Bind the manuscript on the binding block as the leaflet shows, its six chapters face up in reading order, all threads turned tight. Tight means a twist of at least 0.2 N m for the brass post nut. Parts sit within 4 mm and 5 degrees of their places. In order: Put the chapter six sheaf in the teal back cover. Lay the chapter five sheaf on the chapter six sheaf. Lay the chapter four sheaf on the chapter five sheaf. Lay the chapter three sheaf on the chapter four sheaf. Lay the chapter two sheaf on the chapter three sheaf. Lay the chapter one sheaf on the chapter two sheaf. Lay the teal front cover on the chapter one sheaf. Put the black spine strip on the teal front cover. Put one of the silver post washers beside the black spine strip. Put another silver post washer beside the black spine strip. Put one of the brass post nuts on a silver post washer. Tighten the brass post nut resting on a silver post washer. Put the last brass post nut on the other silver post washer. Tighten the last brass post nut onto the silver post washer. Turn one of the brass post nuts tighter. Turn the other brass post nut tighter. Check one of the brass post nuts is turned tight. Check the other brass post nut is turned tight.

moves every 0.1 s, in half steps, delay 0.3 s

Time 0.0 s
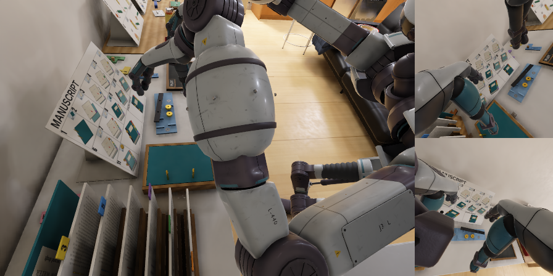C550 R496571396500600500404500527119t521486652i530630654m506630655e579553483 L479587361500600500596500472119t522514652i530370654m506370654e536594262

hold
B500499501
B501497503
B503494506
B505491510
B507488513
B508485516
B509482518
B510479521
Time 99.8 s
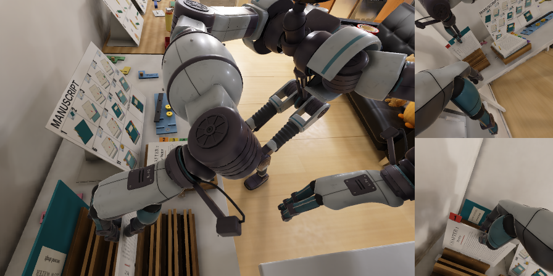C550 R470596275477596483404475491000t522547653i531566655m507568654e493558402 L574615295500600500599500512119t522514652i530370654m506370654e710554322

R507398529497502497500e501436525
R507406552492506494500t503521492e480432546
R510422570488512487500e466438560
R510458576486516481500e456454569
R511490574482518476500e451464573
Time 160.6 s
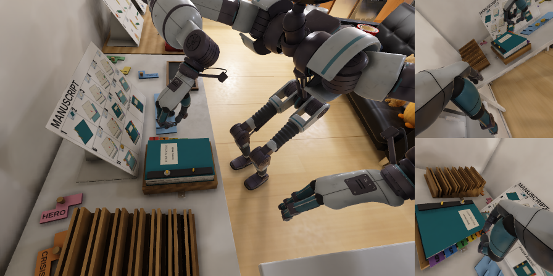C550 R482621363494600496430493429002t524540633i527571636m509555584e452558490 L574615295500600500599500512119t522514652i530370654m506370654e710555322

R530512433498462499500i501495498m500500498e501514460
R530516433498462499500
R530518433500462500500
R529518435500464500500
R526514440498468499500
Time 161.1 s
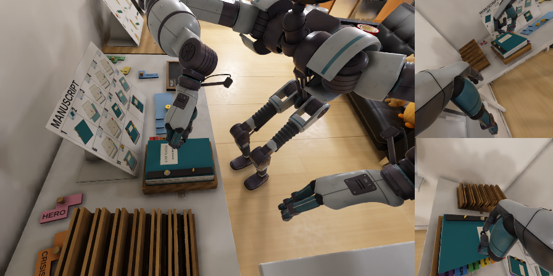C550 R490622345497600494459493409002t524540634i527571636m509555582e452560478 L574615295500600500599500512119t522514652i530370654m506370654e710554322

R521514450498472499500
R516516462498478499500
R514522471498482499500
R507518481
R502508493500496500500t500504498i500496498
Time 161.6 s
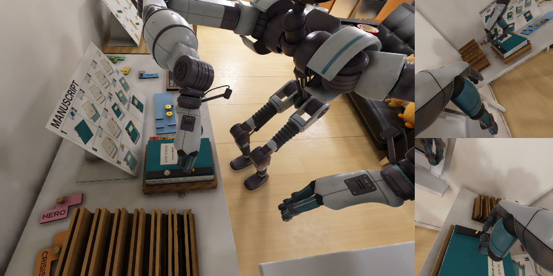C550 R498625329498600494488494401002t524541634i527571636m509555581e454564465 L574615295500600500599500512119t522514652i530370654m506370654e710554322

R502502499i500497498m500500502
hold
Rm500500503
Rt501503499
hold
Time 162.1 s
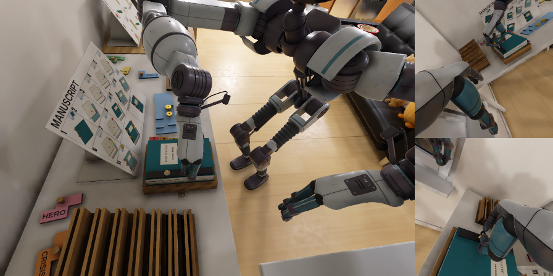C550 R499628326499600493495493400002t524541634i527571636m509555582e454567461 L574615295500600500599500512119t522514652i530370654m506370654e710554322

R501504502
R501508504
R501510504
R501510502
R500510500
